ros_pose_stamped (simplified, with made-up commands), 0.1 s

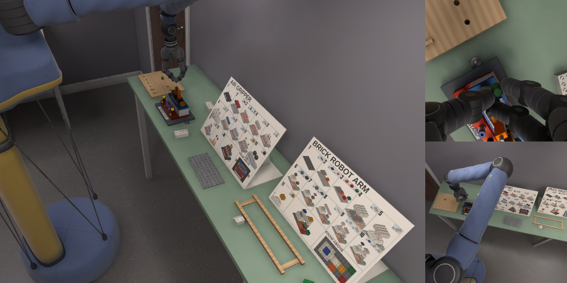R 703 -173 157, 8 -3 -100, 66 -74 8, 0, tips 0 -13 176, 15 14 179, -15 4 175. Base. Camera -207 -1364 1004, 54 54 -65, 73 -69 4
pose: {position: {x: 0.7034, y: -0.1731, z: 0.1569}, orientation: {x: 0.933, y: 0.357, z: 0.031, w: 0.029}}
gripper: {position: 0.0000}
thumb: {thumb_x: 0.0000, thumb_y: -0.0131, thumb_z: 0.1758}
index: {index_x: 0.0152, index_y: 0.0142, index_z: 0.1788}
middle: {middle_x: -0.0152, middle_y: 0.0036, middle_z: 0.1755}
base: {forward: 0.0000, left: 0.0000, turn_left: 0.000}

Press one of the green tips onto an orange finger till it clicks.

pose: {position: {x: 0.6748, y: -0.2164, z: 0.1815}, orientation: {x: 0.934, y: 0.352, z: 0.037, w: 0.037}}
thumb: {thumb_x: 0.0000, thumb_y: -0.0055, thumb_z: 0.1723}
index: {index_x: 0.0152, index_y: 0.0030, index_z: 0.1747}
middle: {middle_x: -0.0152, middle_y: 0.0041, middle_z: 0.1752}
